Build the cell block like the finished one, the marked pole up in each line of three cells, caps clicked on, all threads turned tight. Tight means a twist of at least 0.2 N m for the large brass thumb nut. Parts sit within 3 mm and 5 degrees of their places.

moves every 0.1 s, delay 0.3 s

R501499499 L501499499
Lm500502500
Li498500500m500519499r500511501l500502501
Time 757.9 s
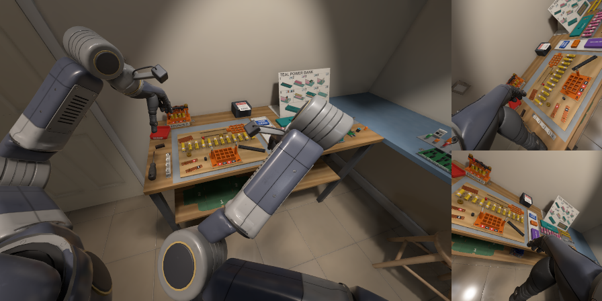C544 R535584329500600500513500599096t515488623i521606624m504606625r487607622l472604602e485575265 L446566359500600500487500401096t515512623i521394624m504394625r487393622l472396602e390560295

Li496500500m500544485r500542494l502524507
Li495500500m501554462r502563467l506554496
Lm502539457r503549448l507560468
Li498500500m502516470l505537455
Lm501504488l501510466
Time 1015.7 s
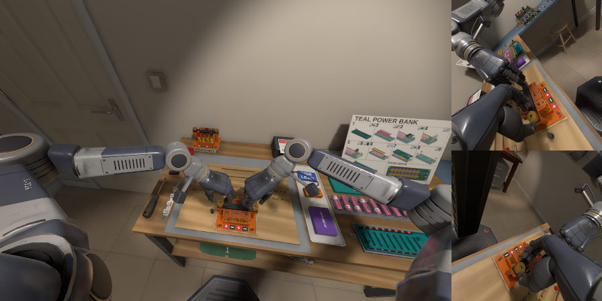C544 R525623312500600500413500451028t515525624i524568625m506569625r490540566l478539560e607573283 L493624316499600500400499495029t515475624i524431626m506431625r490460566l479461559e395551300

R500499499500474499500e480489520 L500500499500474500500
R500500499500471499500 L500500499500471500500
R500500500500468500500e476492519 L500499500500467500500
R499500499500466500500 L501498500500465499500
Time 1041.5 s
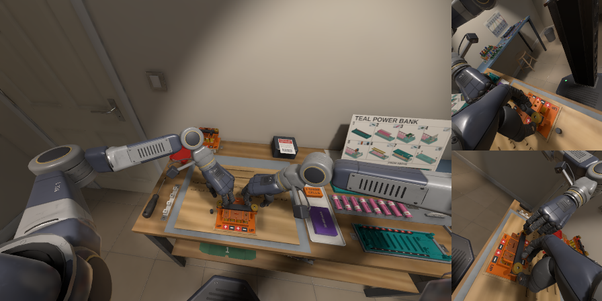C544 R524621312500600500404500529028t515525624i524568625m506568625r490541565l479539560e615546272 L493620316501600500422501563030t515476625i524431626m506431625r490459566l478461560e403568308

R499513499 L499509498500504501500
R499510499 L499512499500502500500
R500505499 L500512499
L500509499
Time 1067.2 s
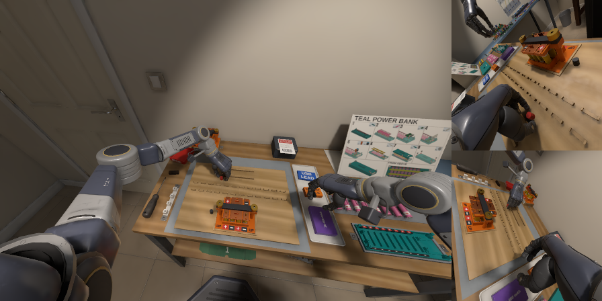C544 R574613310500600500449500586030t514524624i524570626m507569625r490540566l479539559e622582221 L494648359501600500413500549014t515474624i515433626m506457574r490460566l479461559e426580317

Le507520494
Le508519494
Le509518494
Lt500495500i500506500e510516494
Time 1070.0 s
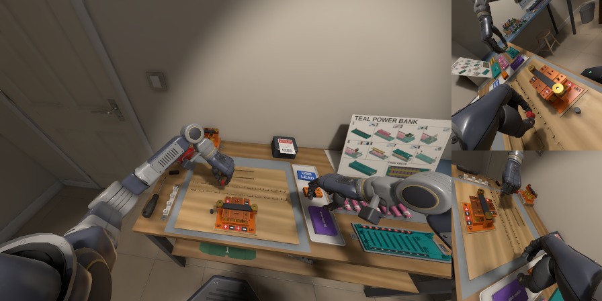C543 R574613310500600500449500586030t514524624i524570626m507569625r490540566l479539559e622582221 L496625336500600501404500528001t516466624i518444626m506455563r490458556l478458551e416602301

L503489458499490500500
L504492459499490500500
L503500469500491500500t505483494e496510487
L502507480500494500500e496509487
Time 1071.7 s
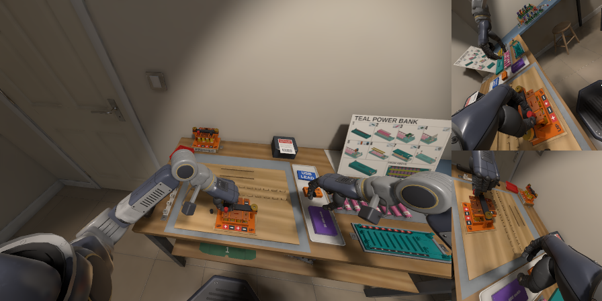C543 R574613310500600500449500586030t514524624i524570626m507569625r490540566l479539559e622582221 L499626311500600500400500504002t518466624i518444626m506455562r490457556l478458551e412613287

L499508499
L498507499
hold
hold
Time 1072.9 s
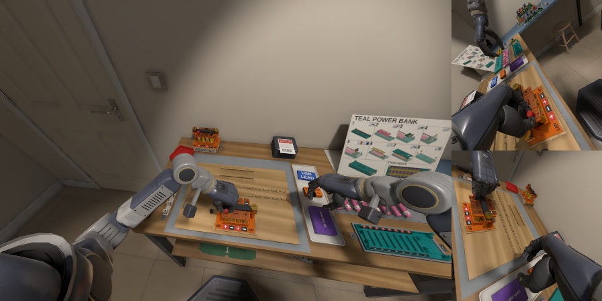C543 R574613310500600500449500586030t514524624i524570626m507569625r490540566l479539559e622582221 L499630311500600500400500504005t518467624i518441627m506455562r490457556l478458551e412615285

L500488499i498495500r500501505l500501503
L499477499m500500506r500501503l501501506
L498467500500498500500t499500500i499501500m500500505r500500502
L493459503500490500500m500501504r500500502l501501504e496479521
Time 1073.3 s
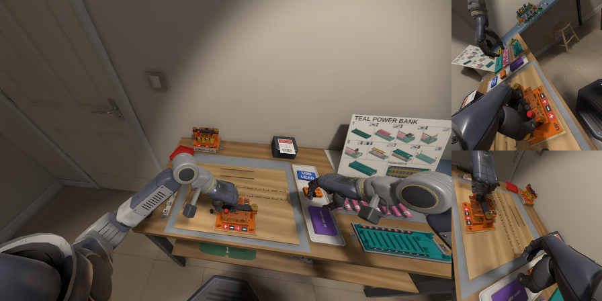C543 R574613310500600500449500586030t514524624i524570626m507569625r490540566l479539559e622582221 L499628311500600500400500504015t517473624i516432626m506456567r490459558l478460554e412614287

L488456505500483499500t499500500m500500503r500500502e493477518
L486467508500479500500r500500502
L486481509500479500500r500500502
L488495509500482500500r500500502
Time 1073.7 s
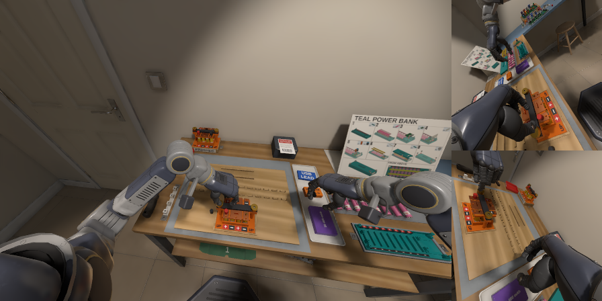C543 R574613310500600500449500586030t514524624i524570626m507569625r490540566l479539559e622582221 L497613312500600500400500494014t516474624i515432626m507457573r490459562l479461559e411605295

L491507508500486500500r500500502
L491520507500486500500
L489531506500484500500
L488541503500484500500e498529458
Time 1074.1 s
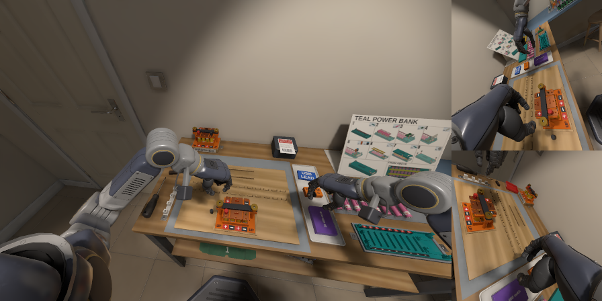C543 R574613310500600500449500586030t514524624i524570626m507569625r490540566l479539559e622582221 L492606316500600500406500465015t515474624i515432626m507456574r490459565l479461559e408604294

L489547501500485500500e501531450
L491544500501487500500e506528450
L492536499501490500500
L495525499500493500500
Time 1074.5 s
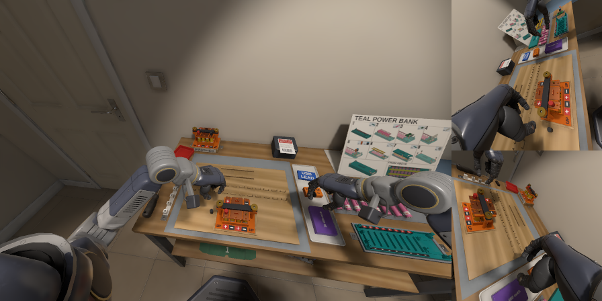C543 R574613310500600500449500586030t514524624i524570626m507569625r490540566l479539559e622582221 L487622318500600499417500444015t515474624i515432626m507456574r490459565l479461560e408617276

L497515499500496501500
L498506499500498501500
hold
L499500499
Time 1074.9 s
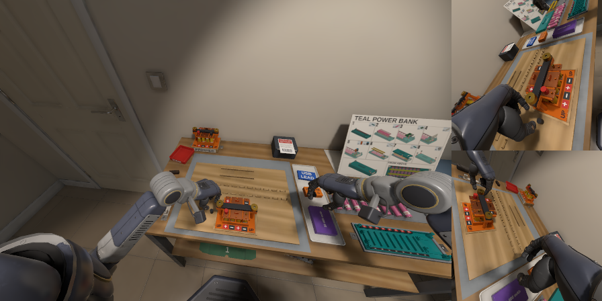C543 R574613310500600500449500586030t514524624i524570626m507569625r490540566l479539559e622582222 L484636319500600500426500433015t515474624i515433626m507456574r490459565l479461560e411624262

hold
hold
L499503499
L499508499
L499514499501500499500
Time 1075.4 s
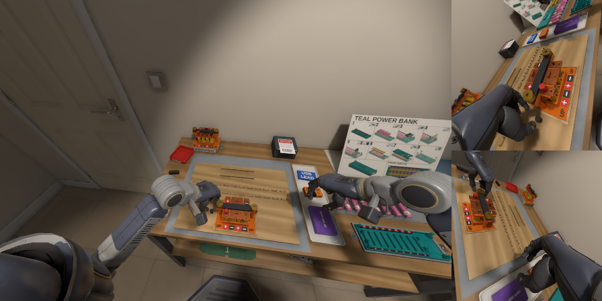C543 R574613310500600500449500586030t514524624i524570626m507569625r490540566l479539559e622582221 L484637319500600500427500432015t515474624i515433626m507456574r490459565l479461560e411624261

L498518499
L498516499
L499512498
L499509499
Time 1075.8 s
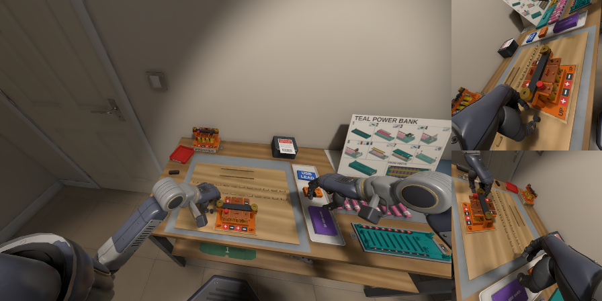C543 R574613310500600500449500586030t514524624i524570626m507569625r490540566l479539559e622582221 L484642319501600500427501432015t515474624i515432626m507456574r490459565l479461560e410625256

L499506500
hold
hold
hold
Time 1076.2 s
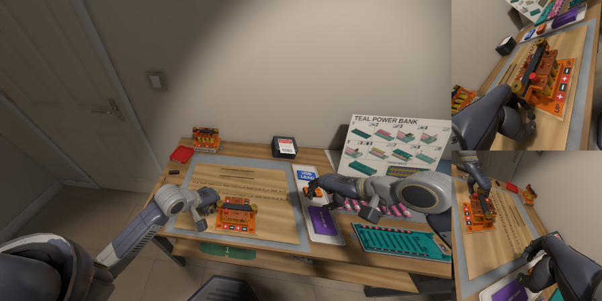C543 R574613310500600500449500586030t514524624i524570626m507569625r490540566l479539559e622582221 L484647319501600500427501432015t515474624i515433626m507456574r490459565l479461560e410624253

hold
Lt500495500i500506500
hold
Li500506500
Lt500496500i501506500
Lt500496500i501506500
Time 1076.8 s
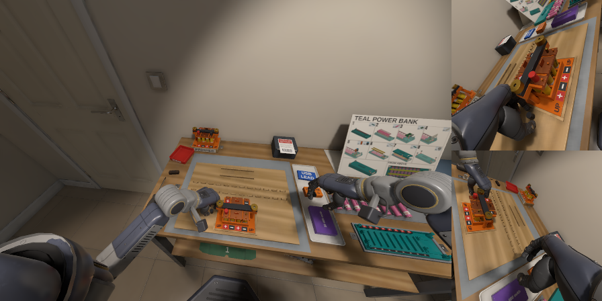C543 R574613310500600500449500586030t514524624i524570626m507569625r490540566l479539559e622582221 L484647319501600500427501432009t515470624i515437626m507456574r490459565l479461560e410624253

Lt500496500i501507500
Lt500497499i501505498
Lt501491497i502511496m500500498r500500499l500499498
Lt502484494i503516493m500500497r500500497l501500497
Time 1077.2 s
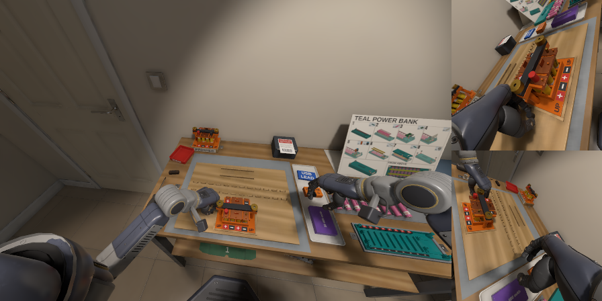C543 R574613310500600500449500586030t514524624i524570626m507569625r490540566l479539559e622582221 L484647319501600500427501432004t515467625i516442627m507456574r490459565l479461560e410624253

Lt502483494m500500497l501500497
L500497499t501483494i502517493m500500497r500500497l501500497
L500493499m500500497r500500497
L499485499t502484495m500500497l500500498
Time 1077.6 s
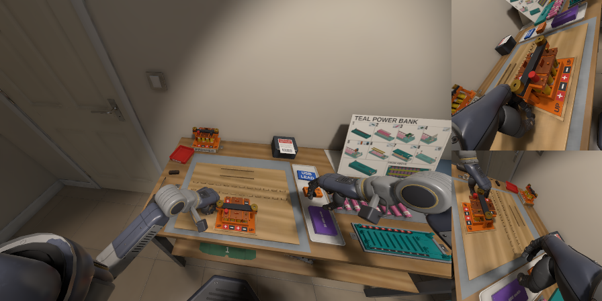C543 R574613310500600500449500586030t514524624i524570626m507569625r490540566l479539559e622582221 L484647319501600500427501432001t515466624i517444626m507456571r490459563l479461557e410624253

L500477498m500500497r500500497l500500498
L505466498500503500500
L510457498500508500500m500500497r500499497l500499498
L516452497500512500500e497478562
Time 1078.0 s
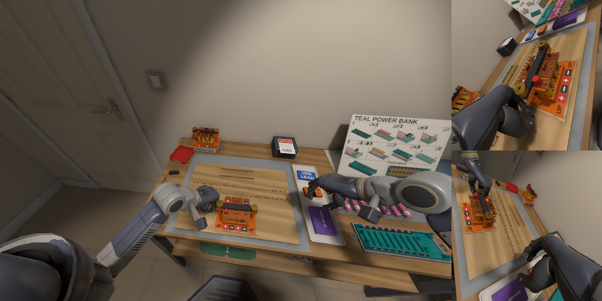C543 R574613310500600500449500586030t514524624i524570626m507569625r490540566l479539559e622582221 L484641318501600501427501432002t515466624i516444625m507456567r490460560l479461554e411625257

L520450496500514500500t502483494m500500497e498468568
L524453494500516500500m500499498r499499499l500499499e505466563
L524459492500517500500e511467552
L521471491500515500500
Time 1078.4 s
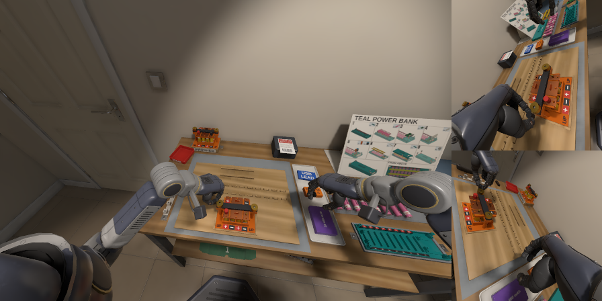C543 R574612310500600500449500586030t514524624i524570626m507569625r490540566l479539559e622582221 L491620317500600500416501445002t515466624i516444625m507456564r491459557l479460552e411616281

L518483491500513500500r500499499l500499499
L518492490499514499500
L521500489499516499500
L527515489500519500500
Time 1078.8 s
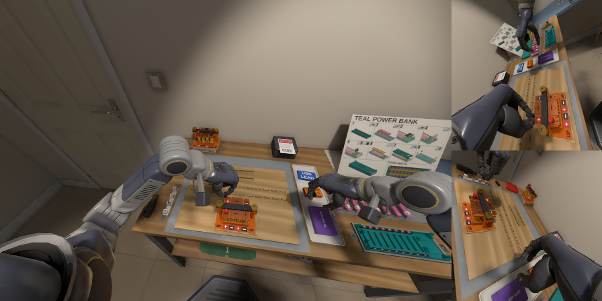C543 R574613310500600500449500586030t514524624i524570626m507569625r490540566l479539559e622582221 L500607314500600501406500466002t515466624i516444625m507455563r490458556l478459551e416605299

L530529489500521500500
L525534491500518500500
L516532493501512499500
L507523496501506499500
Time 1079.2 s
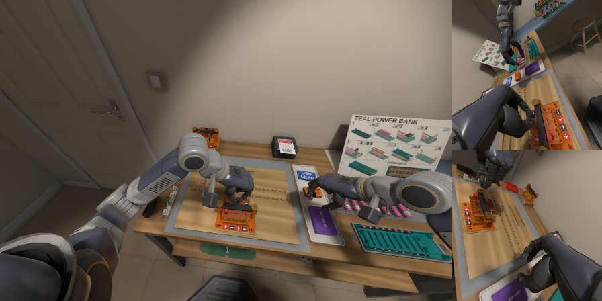C543 R574613310500600500449500586030t514524624i524570626m507569625r490540566l479539559e622582221 L512613309499600500400499494002t515466624i516444625m507455563r490457556l478458551e423606302

L501514498e497505494
L499507499
hold
hold
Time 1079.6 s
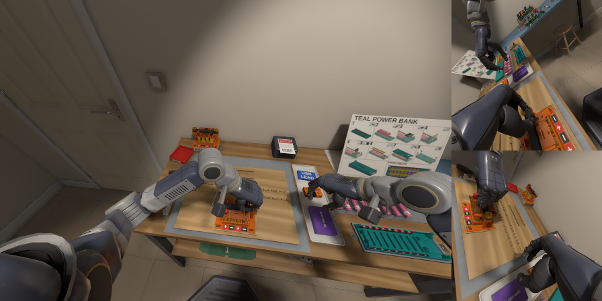C543 R574613310500600500449500586030t514524624i524570626m507569625r490540566l479539559e622582221 L517624308500600500400500506002t515466624i516444625m507455563r490457556l478458551e425610299

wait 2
L498499499
hold
L498499499
hold
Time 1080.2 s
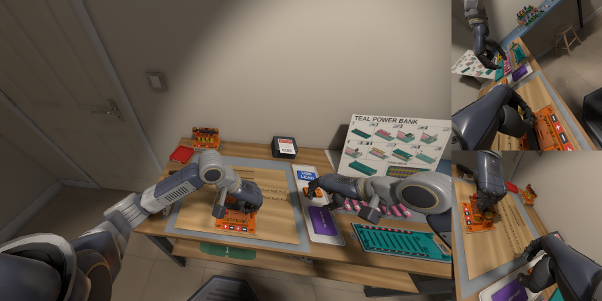C543 R574613310500600500449500586030t514524624i524570626m507569625r490540566l479539559e622582221 L517625308500600500400500506002t515466624i516444625m507455563r490457556l478458551e425610299

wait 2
L499501499
L500503499
L500504499
L500503499
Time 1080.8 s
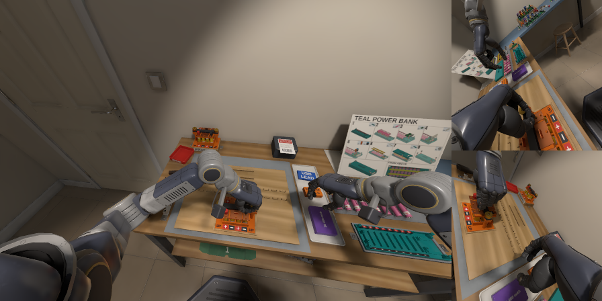C543 R574613310500600500449500586030t514524624i524570626m507569625r490540566l479539559e622582221 L517625308500600500400500506002t515466624i516444625m507455563r490457556l478458551e424610298

L499503500
L499503499
L499506499
L499508499
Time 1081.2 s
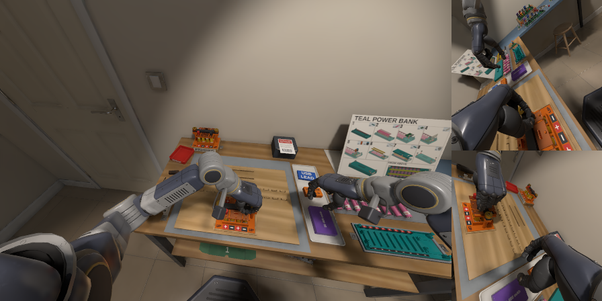C543 R574613310500600500449500586030t514524624i524570626m507569625r490540566l479539559e622582221 L517626308500600500400500506002t515466624i516444625m507455563r490457556l478458551e424611298

L499506499
hold
hold
hold
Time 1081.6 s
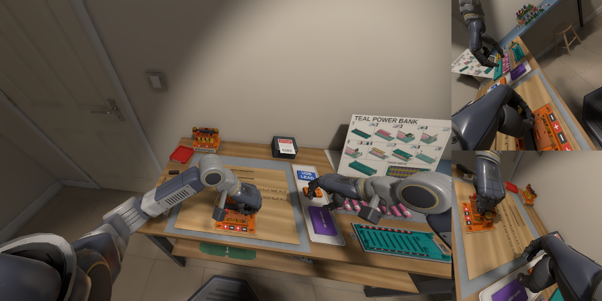C543 R574613310500600500449500586030t514524624i524570626m507569625r490540566l479539559e622582221 L517629308500600500400500506002t515466624i516444625m507455563r490457556l478458551e424613296

Lt502492497i502509497
Lt501500500i500501500
Lt500501500i500499500
L499499499t500502500i500497500
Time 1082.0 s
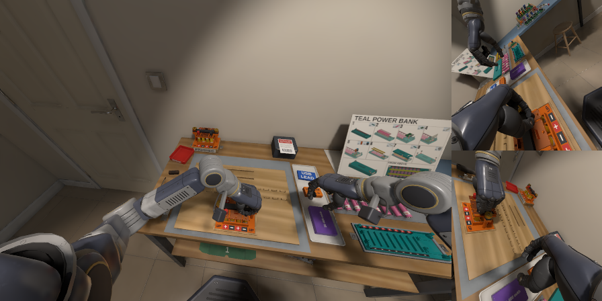C543 R574613310500600500449500586030t514524624i524570626m507569625r490540566l479539559e622582221 L517629308500600500400500506002t515466624i516444625m507455563r490457556l478458551e424613296

L499494500t500503500i500497500
L499487501t500507500i499491499m500500502r500501502l500501501
L500478507t500506500m500502506r500503503l501503503
L500473512t500503500m500501504r500502506l500501504
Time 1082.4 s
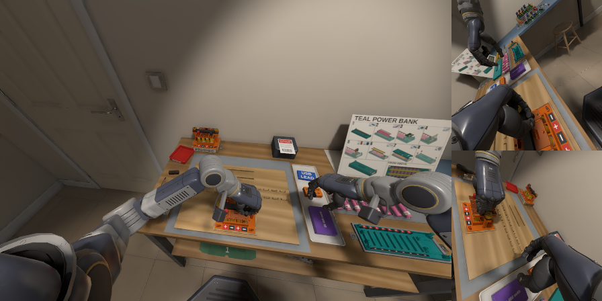C543 R574613310500600500449500586030t514524624i524570626m507569625r490540566l479539559e622582221 L517629308500600500400500506006t515468624i516441626m507455563r490457556l478458551e424612296

L500477511i500498500m500502505r500501504l500501503
L500485507m500502504r500500503l501501505
L499492503r500500502
Lm499500502r500500502l501500504
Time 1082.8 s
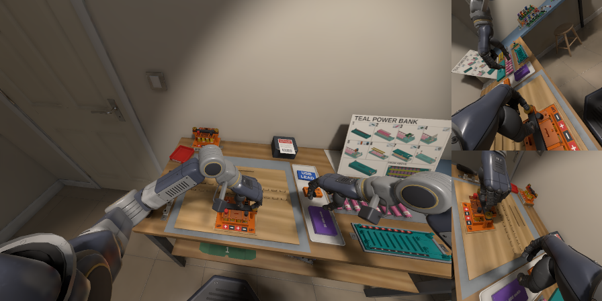C543 R574613310500600500449500586030t514524624i524570626m507569625r490540566l479539559e622582221 L517619312500600500400500506015t515474624i515433625m507456568r490460560l478460554e426606303

Lm499499502r500500502l500500502
Lr500500502
Lr500500502
Lt515496501i499491501m500500506r500500502
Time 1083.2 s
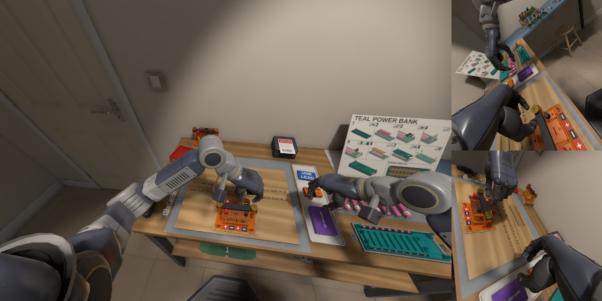C543 R574613310500600500449500586030t514524624i524570626m507569625r490540566l479539559e622582221 L517617313500600500400500506014t515474624i515432625m506458572r490460564l479461559e427605304

Lt539476492i500466498m499490532r500501516l500501504
Lt549456477i506440484m497447552r496475548l497492529
Lt534443461i508444477m498403529r493424547l487457544
Lt501443456i509462475m500407496r493403516l478424523
Lt487463471i507483485r496423482l482431498
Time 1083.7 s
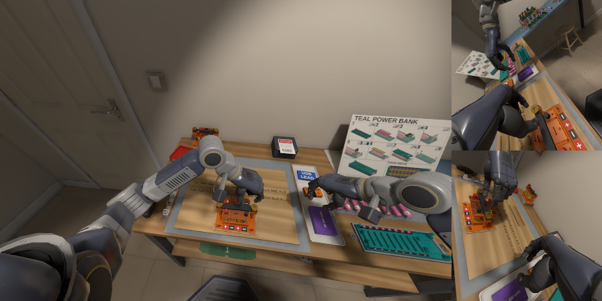C543 R574613310500600500449500586030t514524624i524570626m507569625r490540566l479539559e622582221 L517617313500600500400500506015t544461622i515408625m505454596r490462577l479462563e427605304

Lt491485487i504496496m501484489r500473486l493467488
Lt498500501i498509509m499500500r500495495l499491493
Lt499514510i491540526m499543519r501519512l500504503
Lt490528514i491572526m500589503r504569512l507538512
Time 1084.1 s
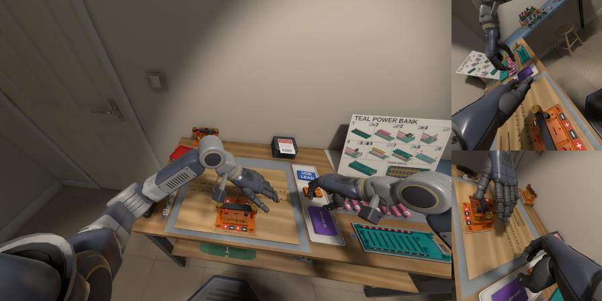C543 R574613310500600500449500586030t514524624i524570626m507569625r490540566l479539559e622582221 L517617313500600500400500506028t559398575i526359599m504353608r482361604l458387594e427605304

Lt478539508i496578513m502592465r507593478l517571493
Lt467544496i499549501m503555453r506570453l518565466
Lt476529494r503527454l505535461
Lt487516496i500505499l505507477
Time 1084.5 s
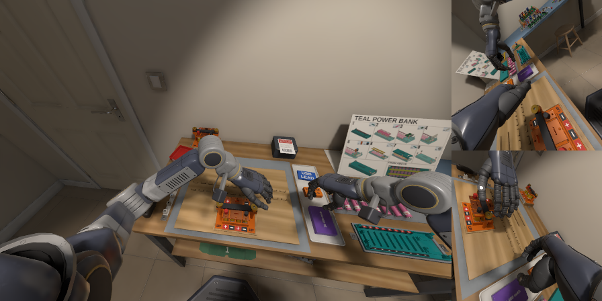C543 R574613310500600500449500586030t514524624i524570626m507569625r490540566l479539559e622582221 L517617313500600500400500506000t547424588i517428629m504441609r487434613l472427603e427605304

Lt495504498i500503499m500500494r500500493l503500493
L499500499t499502499l501500495
L495501498t497502498i501504499l501499496
L489503498
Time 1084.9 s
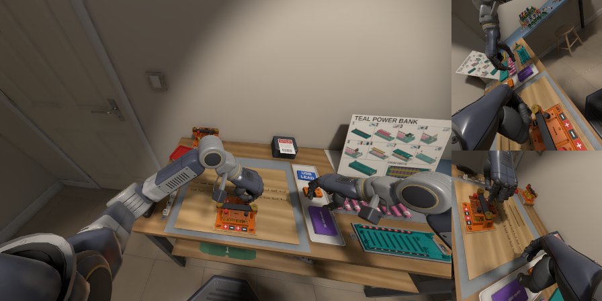C543 R574613310500600500449500586030t514524624i524570626m507569625r490540566l479539559e622582221 L517617313500600500400500506000t524453582i517448626m506457579r490460568l477462564e427605304

L480505496
L471507495i500501500e478509482
L467509494
L468510494
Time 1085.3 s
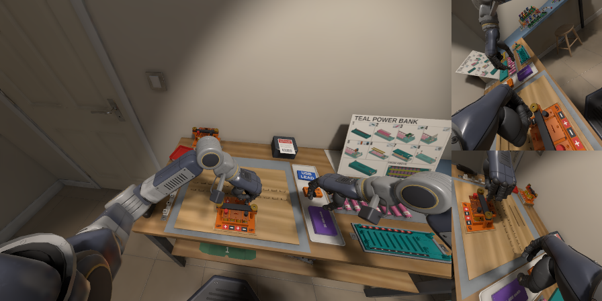C543 R574613310500600500449500586030t514524624i524570626m507569625r490540566l479539559e622582221 L514618313500600500400500506000t521455580i517452625m506456574r490460567l478461560e423607301

L477511495
L488511497
L495509499
L498508500
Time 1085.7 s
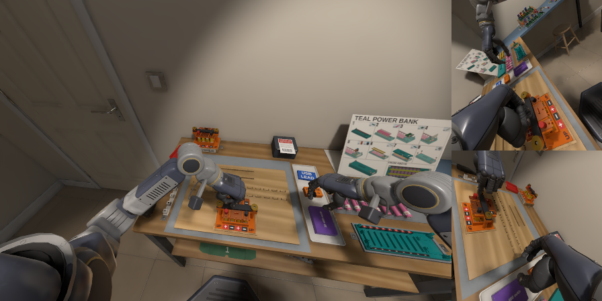C543 R574612310500600500449500586030t514524624i524570626m507569625r490540566l479539559e622582221 L501622311500600501400500505000t521456580i518453624m506456574r490460567l478461560e414613290

L498508500
L497507500
L495509501
L495513501i499498501
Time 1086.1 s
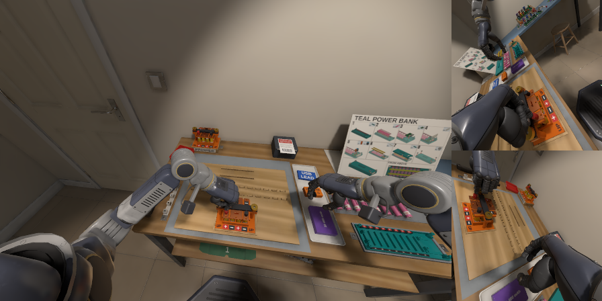C543 R574613310500600500449500586030t514524624i524570626m507569625r490540566l479539559e622582221 L499626310500600500400500506000t521456580i518454624m506456574r490460567l478461560e414615286

L494516502
L492518503
L491520503i499497501
L491522503i499497501
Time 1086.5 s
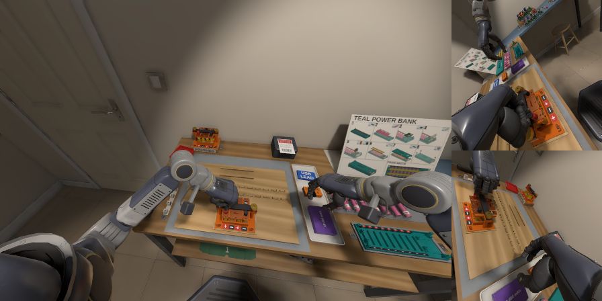C543 R574613310499600500449499586030t514524624i524570626m507569625r490540566l479539559e622582222 L499627311502600501400502506000t521456580i517454624m506456574r490460567l478461560e413616286

L492522504
L492523505i499497501
L492523505
L491523504
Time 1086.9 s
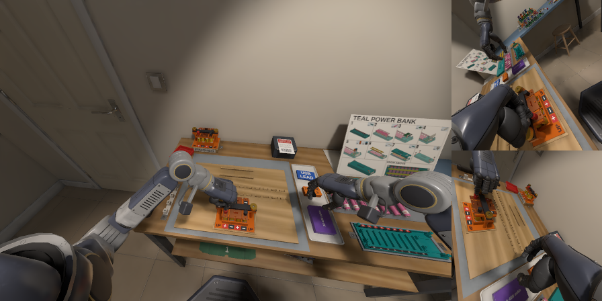C543 R574613311499600501449499586030t514524624i524570626m507569625r490540566l479539559e621583223 L498627312504600501400504506000t521456580i517453624m506456574r490460567l478461560e412616285

L491523503i499497501
L493523502i499497501
L494523502
L495523502
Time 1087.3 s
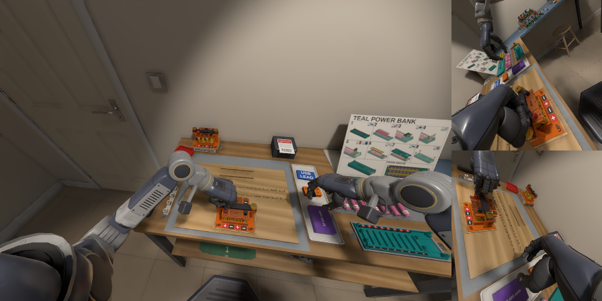C543 R574613311499600501449499586030t514524624i524570626m507569625r490540566l479539559e621583223 L497627312504600501400504506000t521456580i517451625m506456574r490460567l478461560e412617285

L496523503
L495522504
L495518503i499497501
L496513502
